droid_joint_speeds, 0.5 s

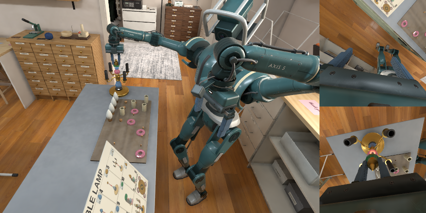R joints 87 66 -69 76 -96 107 120, 480 -481 236, 0 0 -100, -93 37 0, 29. L joints -8 129 28 100 131 -97 26, 370 348 401, 0 0 -100, 0 -100 0, 110. Torso joints 446. Base. Camera 688 653 763, -34 -71 -62, -92 40 5

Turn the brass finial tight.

[-0.01, 0.00, 0.02, 0.01, -0.01, 0.01, 0.45, 0.80, 0.00, 0.00, 0.00, 0.00, 0.00, 0.00, 0.00, 0.00, 0.000, 0.000, 0.000, 0.000]
